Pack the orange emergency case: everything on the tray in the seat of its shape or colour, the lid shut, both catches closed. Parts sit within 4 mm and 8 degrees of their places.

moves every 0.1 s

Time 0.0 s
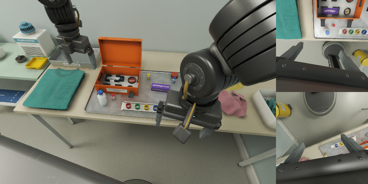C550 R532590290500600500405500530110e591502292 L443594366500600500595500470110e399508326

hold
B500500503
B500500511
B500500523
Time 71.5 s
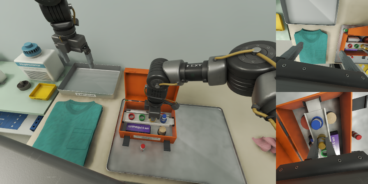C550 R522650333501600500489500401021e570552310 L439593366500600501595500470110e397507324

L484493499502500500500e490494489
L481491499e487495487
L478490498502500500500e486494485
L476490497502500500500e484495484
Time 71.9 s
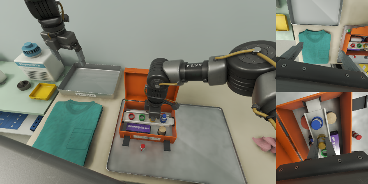C550 R522650333501600500489500401021e570552310 L431589365500600504595501470110e392505319

L475491496502501500500e483495482
L474491495502501499500e481497480
L473491493502501498500e480498478
L472492491502501498500e478500477
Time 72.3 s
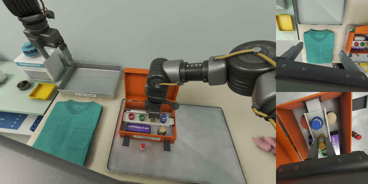C550 R522650333500600500489500401021e570552310 L420585363503600507595500468110e384503311

L472494489501501498500e478501476
L473496488501502497500e477505476
L475498487501502496500e476507474
L477501486502503495500e476510474
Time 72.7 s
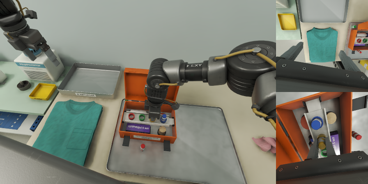C550 R522650333500600500489500401021e570552310 L410584358508599509594495466110e374506301

L479504484502504495500e477513474
L483506484501505494500e478516476
L487509484501506493500e479519478
L492511484501508493500e479523479
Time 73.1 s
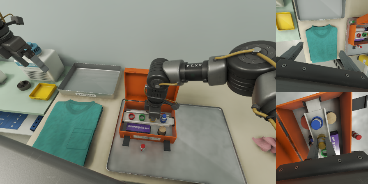C550 R522650333501600500489500401021e570552310 L403587351518598510590487458110e364512290

L497514484502509492500e481526482
L502516485502510491500e482530484
L507516487502512491500e485531489
L513517488502514490500
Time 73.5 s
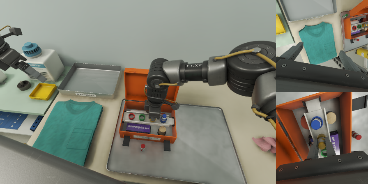C550 R522650333501600500489500401021e570552310 L404594346532594509580478444110e357524284

L520517490503515490500e490535497
L525517491504516490500e493536501
L530515492505518490500e496535505
L534512494505520490500e498532510
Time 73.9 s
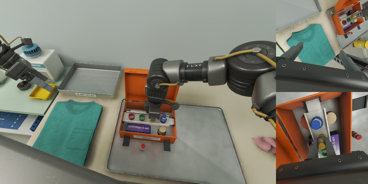C550 R522650333501600500489500401021e570552310 L415600342547588505560472425110e354539284

L538510495506521490500e502531515
L540507495507522491500
L542504495508523492500e508527521
L543501495508524492500e510523525
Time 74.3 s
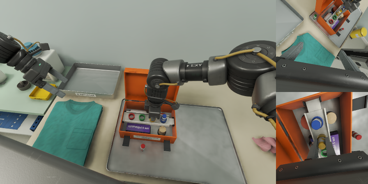C550 R522650333501600500489500401021e570552310 L431603340558582496530475408110e355551291

L543499495509525493500e513516527
L542496495510525494500e514509530
L540493494511525496500e517505529
L538491492511526497500e519500531
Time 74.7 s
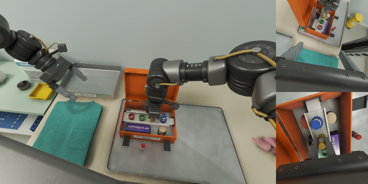C550 R522650333501600500489500401021e570552310 L448601338561578486493488401110e361555303

L535491492511526498500e521494530
L531490492512525499500e519489530
L528489492512525500500e522485528
L523489492512524501500e520481525
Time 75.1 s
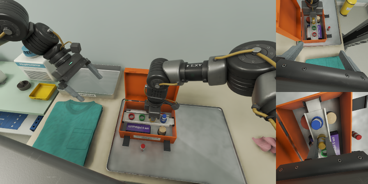C550 R522650333501600500489500401021e570552310 L461597335555581478458504409110e370552315

L519490492512523502500e522477521
L515490493512523503500e520473519
L511490494511522504500e520472517
L508489495511520505500e519468513
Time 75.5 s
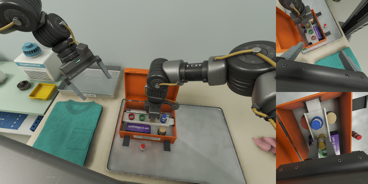C550 R522650333501600500489500401021e570552310 L466593332543587476431515429110e378541323

L505490496511519506500e519466510
L502490498511518506500e518467507
L499490499510517507500e516466504
L496490499509515507500e516467501
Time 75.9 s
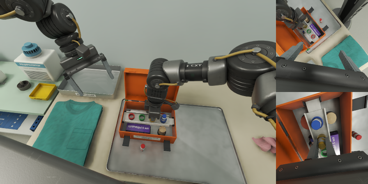C550 R522650333501600500489500401021e570552310 L467590331531593480416517448110e386527326

L494490500509513507500e513467497
L493490501508512507500e513469496
L492490502508511508500e513470495
L491491502507510508500e512472494
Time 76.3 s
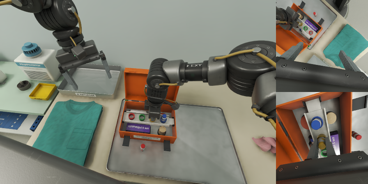C550 R522650333501600500489500401021e570552310 L464585332519597487407513466110e391514325

L491491502506509507500e510474492
L491490502506508506500e508476491
L491491502505506506500e507478491
L491492501504505505500e506482492
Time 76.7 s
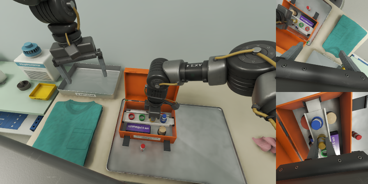C550 R522650333501600500489500401021e570552310 L460582332508599494403507478110e395504321

L492493501504505505500e506483492
L493493501504504504500e505486493
L494494501503503504500e504488494
L495495501502502503500e503491495
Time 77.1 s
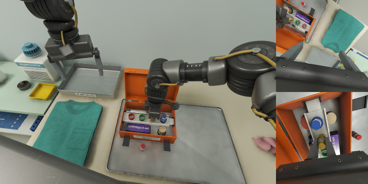C550 R522650333501600500489500401021e570552310 L457579333501600499401501484110e396499318

L496497501501501502500e503494496
hold
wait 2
R500500500500500500510
hold
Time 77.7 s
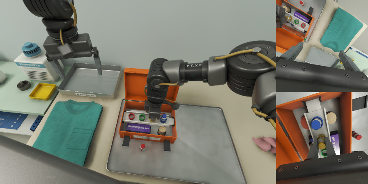C550 R522650333501600500489500401021e570552310 L456578333500600500401500485110e397497317

hold
hold
R500496500 L503503498500500500460
R500485500 L509511494500500500460
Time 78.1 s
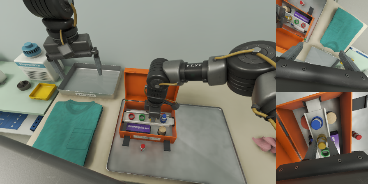C550 R522649333501600500489500401031e570551310 L457579333500600500401500485109e397497317

R503475499 L517522489500499500460
R507469498 L525533485500497500460
R517469496 L532541481500496500461e539508528
R533474492 L535544479500496500500e549511530
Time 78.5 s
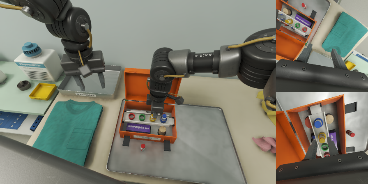C550 R525638332501600500489500401031e575543309 L466591327500600500402500481051e408500326

R548482488e549481490 L536545478500495500500e555516531
R559489486e557485486 L536545478500495500500e559522529
R563493485e559489482 L536545478500495500500
R564496484e560493478 L535546478500494499500
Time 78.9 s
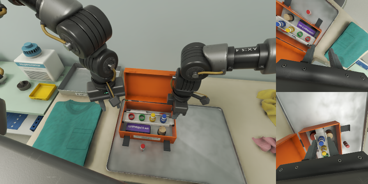C550 R546632327500600500489500401031e596537304 L480610318499600500403499475041e432508338

R563496484e559494474 L534545478501494499500
R562497484e555493471 L534545478501495500500
R555497485500500500500 L535546478500495500500
R543498489 L535546479500495499500
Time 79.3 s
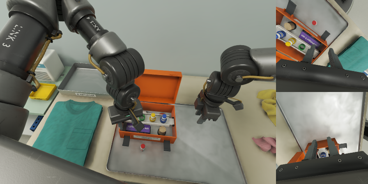C550 R571631320500600501489501401031e619535293 L494629310499600500406499467041e459524344

R528498493 L532545480500495499500
R513499497 L529544482500496499500
L523540485500497500500
L515533490e524531494
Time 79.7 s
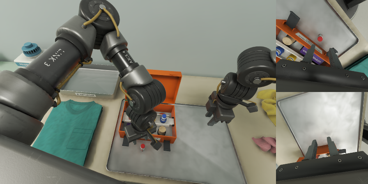C550 R579630319500600501489501401031e625535288 L507647302499600500408499461041e477543342

L507523495e511520497
L502512498e504511499
Le502503499
hold
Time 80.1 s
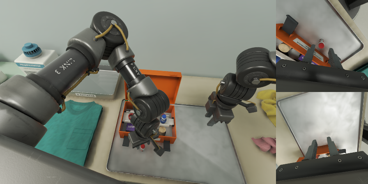C550 R579631319500600500489500401031e625535288 L509654301499600500408500461041e481548341

L500500500500499500500
hold
hold
L499506501500500499497
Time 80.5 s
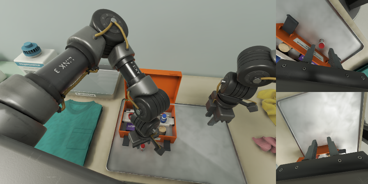C550 R579630319500600500489500401031e624534288 L509653301499600500408500460041e481547341

L500513501
L500519501
L500521501500500499497
L500520501
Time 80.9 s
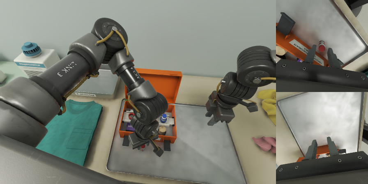C550 R579630319500600500489500401031e625534288 L509660301501600500408500460035e480554342

L500516500500500500497
L500510500
L500506500501500500497
hold
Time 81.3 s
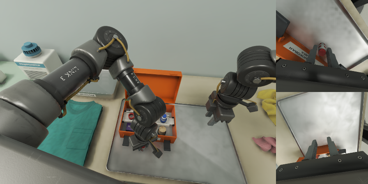C550 R579630319500600500489500401031e625534288 L509665301501600500408501460029e480559341

L500501499500500500497
L500500500
L500500500500500500497
hold
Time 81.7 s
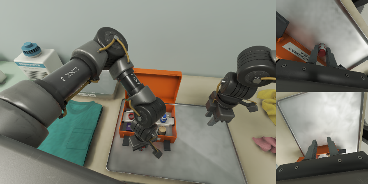C550 R579630319500600500489500401031e625534288 L509665301501600500408501460023e480559341

L500500500500500500497
hold
L500500500500500500497
hold
L500500500500500500497
L500500500500500500497
hold
L500500500500500500497
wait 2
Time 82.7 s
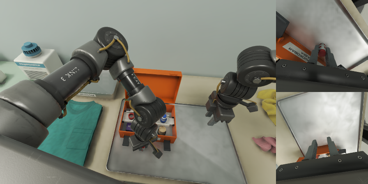C550 R579630319500600500489500401031e625534288 L509665301500600500408500460021e480559341

L500488500
L500476500
L499463501
L498457503500499500500e496458501
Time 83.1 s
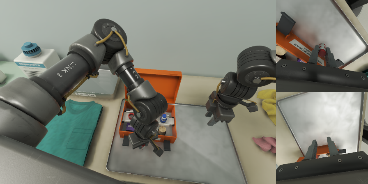C550 R579630319500600500489500401031e625534288 L509656301501600500408501460021e479552342

L496458511500497500500e486456504
L492465519500495500500
L487474529500493500500
L484480539500491500500
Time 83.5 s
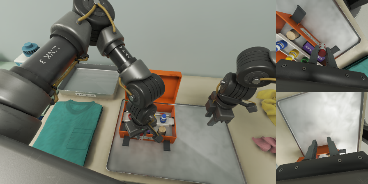C550 R579631319500600500489500401031e624535289 L506643307501600501410501456021e470537344

L481488548499489501500
L479494553500489501500
L479501549500490500500e459496505
L482505541500492500500
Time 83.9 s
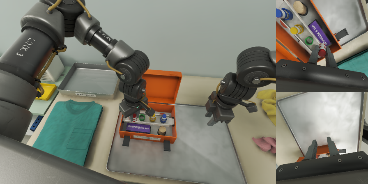C550 R579631319500600500489500401031e625535288 L499639326500600500418500443021e452533347

L489510527
L495512512501498500500
L499509503
hold
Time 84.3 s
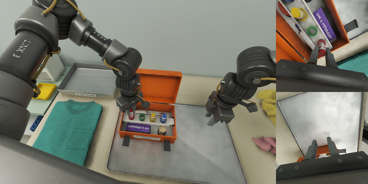C550 R579630319500600500489500401031e625534288 L495643336500600500421500438021e447536348

hold
L500500500
hold
L500501500
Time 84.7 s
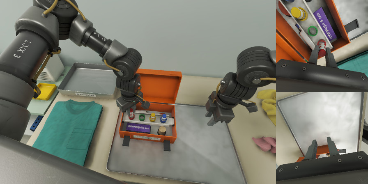C550 R579630319500600500489500401031e625535288 L495643336500600501421500438021e448536348

L500503500
L500506501
L500509501
L500511500
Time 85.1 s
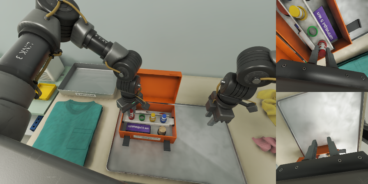C550 R579630319500600500489500401031e625535288 L495646336500600501421500438021e448538348

L500511499e502513501
L500508500e499514501
L500506500e497514501
L500504500e497509501
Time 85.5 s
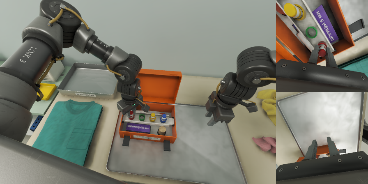C550 R579630319500600500489500401031e625534288 L495649336500600501421500438021e447543349

L500503500500500500500e500506500
hold
hold
hold
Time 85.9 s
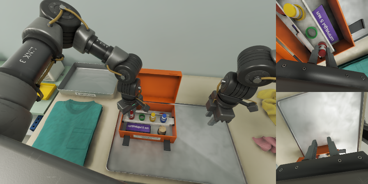C550 R579630319500600500489500401031e625534288 L495649336500600501421500438021e447544349

hold
L499501500500500500510
hold
hold
hold
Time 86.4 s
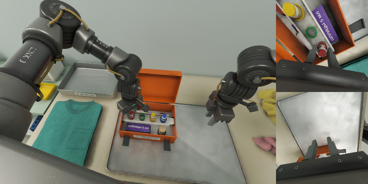C550 R579630319500600500489500401031e625534288 L495649336500600500421500438031e447544349

R499499501500500501535 L500499500
R496494509500500505500 L500491499
R492489519500501510500 L500480499
R486482533500502519500 L499470499499500500500
